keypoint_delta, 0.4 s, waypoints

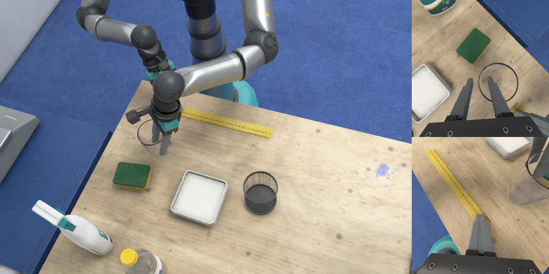R -206 920 602, 27 84 -48, -88 1 -47, 0. L -243 866 452, -32 94 -14, -52 -5 85, 34. Camera 938, -12 87 47, 99 13 0

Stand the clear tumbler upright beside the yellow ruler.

R500503500503502503495502499 L500502499519501472483498530
